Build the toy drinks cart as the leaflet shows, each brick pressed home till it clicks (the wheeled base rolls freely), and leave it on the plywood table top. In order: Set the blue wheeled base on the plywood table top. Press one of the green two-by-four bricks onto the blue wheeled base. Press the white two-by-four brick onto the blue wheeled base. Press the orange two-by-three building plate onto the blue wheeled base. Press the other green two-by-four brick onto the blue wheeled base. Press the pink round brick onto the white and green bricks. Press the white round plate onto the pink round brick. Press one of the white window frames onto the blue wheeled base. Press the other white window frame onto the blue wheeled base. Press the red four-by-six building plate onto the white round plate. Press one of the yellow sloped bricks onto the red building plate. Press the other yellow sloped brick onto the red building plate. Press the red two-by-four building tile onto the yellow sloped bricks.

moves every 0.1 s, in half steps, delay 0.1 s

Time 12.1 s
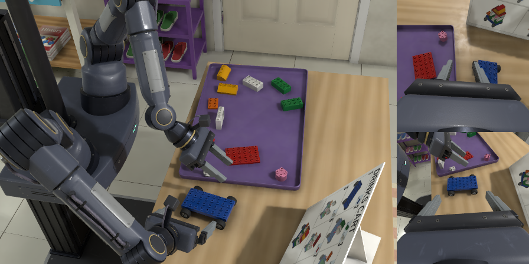C545 R476742426533557575592500460110e407656413 L502751470570568477469500405050e448650531

L562494595499482494500
L560496595499482494500
L560496593499482492500e517498532
L562498595499484492500e519500529
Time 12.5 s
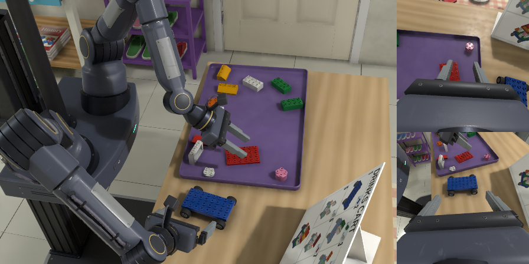C545 R476742426533557575592500460110e407656413 L515750490575565486482500402050e452648539

L562500595499484494500
L560502593499482494500
L560502593499482494500
L560500593501482494500
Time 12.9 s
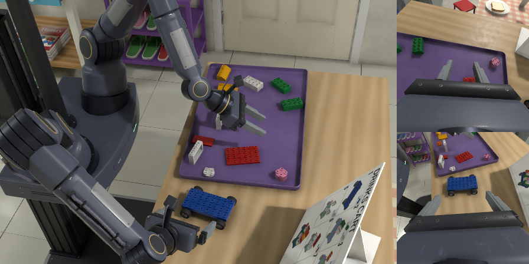C545 R476742426533557575592500460110e407656413 L529750510579561496495500400050e457648547

L561502597501482494500
L560506593501484494500
L560508591501484494500e528520524
L557510588499486494500e528522522
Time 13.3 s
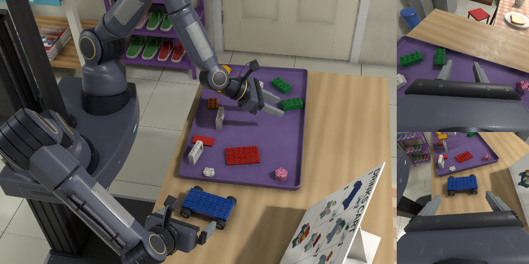C545 R476742426533557575592500460110e407656413 L543751531581558507508500400050e463651554

L550512583499488494500
L537516565501492496500
L523518539500496498500
L511510518
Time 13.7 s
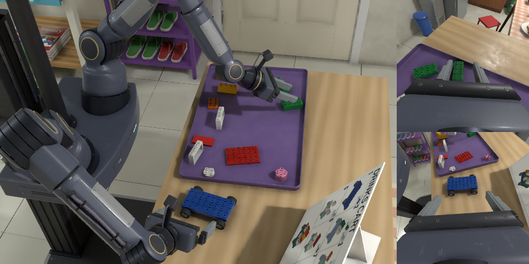C545 R476742426533557575592500460110e407656413 L554754547583555514517500401050e469656559

hold
L498498500
hold
hold
L498500502
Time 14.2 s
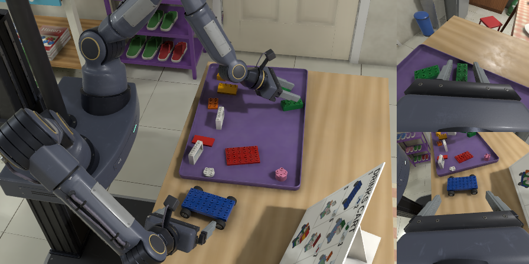C545 R476742426533557575592500460110e407656413 L556756550583555514517500402050e471657560

L498512500
L498526500
L498536502502498500500
L498540502
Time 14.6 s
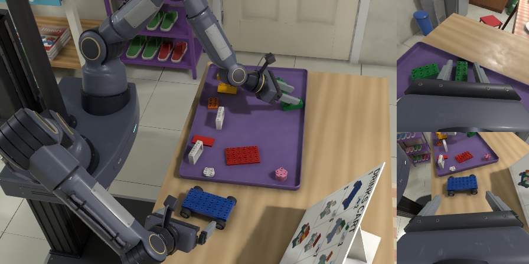C545 R476742426533557575592500460110e407656413 L556760549583554515517500402050e472659560

L498532500500500500500
L498522502
L498510502
hold
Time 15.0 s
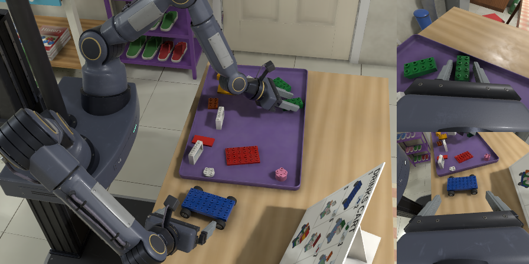C545 R476742426533557575592500460110e407656413 L556766549582554515518500402050e476664559

hold
L498498502500500500460
L498498502500500500460
L498498502500500500460
hold
L500500502500500500464
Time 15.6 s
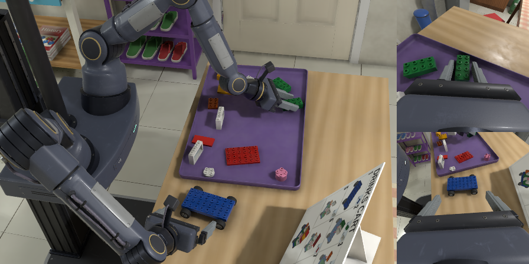C545 R476742426533557575592500460110e407656413 L556767549582555515518501402036e477665558

hold
L498496502
L498478502
L495456497500502500500e475470498
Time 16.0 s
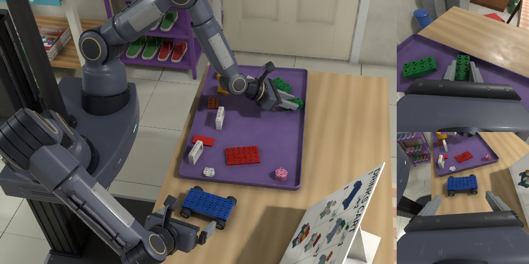C545 R476742426533557575592500460110e407656413 L556766549582555515518501402031e477664558

L481448471500512500500e467460499
L466452443500524500500e466460506
L462462431500532500500e474468514
L465480435498536500500e486482523
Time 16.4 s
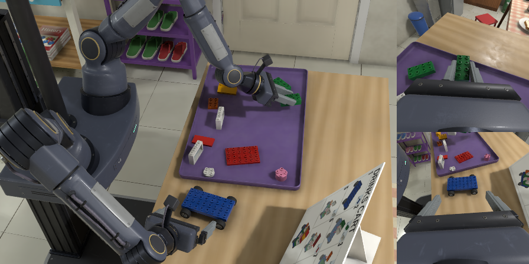C545 R476742426533557575592500460110e407656413 L552757543583555508509501400031e470656559

L466488439498538500500
L464490441500538500500
L464490439500540500500
L464492439498540500500
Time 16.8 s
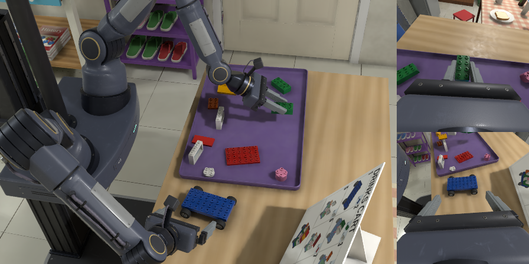C545 R476742426533557575592500460110e407657413 L545753529582555485481501402031e467653564

L464492439498540500500e510508545
L462494439500540500500e511510543
L462492439500540498500e510512535
L462494441498538500500
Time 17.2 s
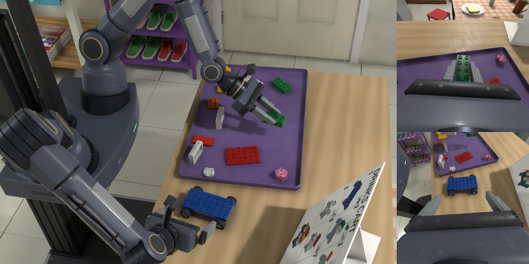C545 R476742426533557575592500460110e407656413 L537752515574555461453501412031e468654573

L460496442498538500500
L460496442500538500500e519528539
L460496442500538500500e521532541
L460496442498540500500e522534535
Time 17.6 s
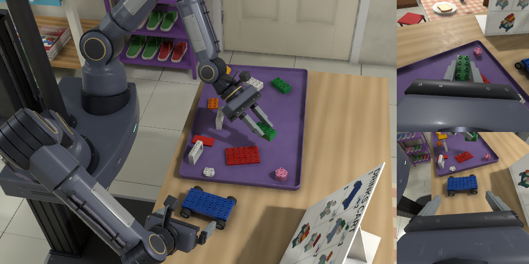C545 R476742426533557575592500460110e407657413 L528751502560555442430501429031e471657580

L458496440498540500500e525538530
L458498442498538500500
L458498444500538500500
L458498444500538500500
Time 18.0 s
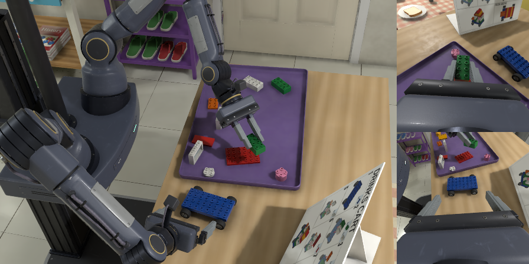C545 R476742426533557575592500460110e407656413 L519751489540555427412500452031e476665586

L456498444500540500500
L457500446498538500500
L459500448498538500500
L459500448500538500500
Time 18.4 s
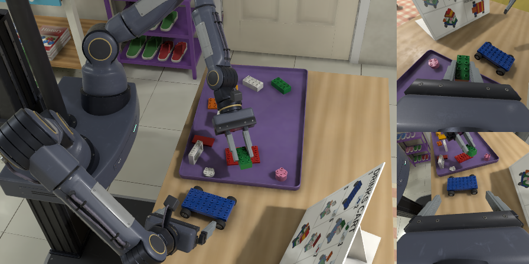C545 R476742426533557575592500460110e407656413 L510751476518555418402500479031e483678590

L457500448500538500500
L455500447498538500500e528578475
L455502447498538500500e525576467
L457504448500538500500e520564452
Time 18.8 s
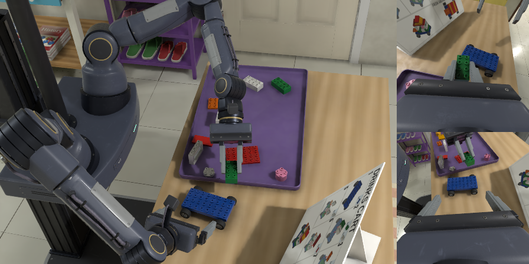C545 R476742426533557575592500460110e407656413 L501751464493555416400500508031e489694586

L452506443500538500500e517556434
L452510441500534500500e512546427
L462518452500522500500
L477522469500510500500
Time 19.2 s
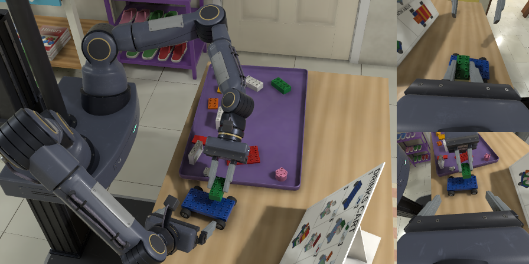C545 R476743426533557575592500460110e407656413 L491753452470555422407500536031e493706573

L488514488500504500500
L496504499
L498498502
hold
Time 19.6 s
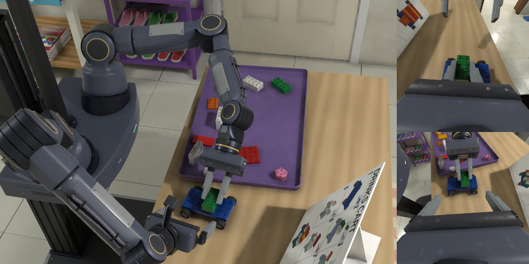C545 R476742426533557575592500460110e407656413 L488756448466555423408500540031e493709568

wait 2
L503502504
L505508503
L503508504
L500506502
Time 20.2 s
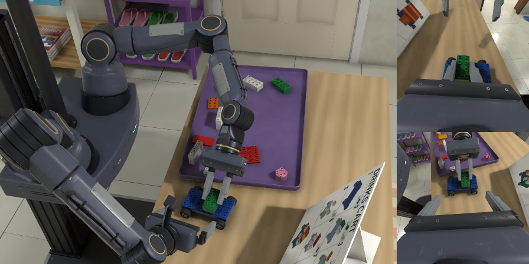C545 R476742426533557575592500460110e407656413 L489757448466555423408500540031e493710568

L498508502
L498510502
L498508502
hold
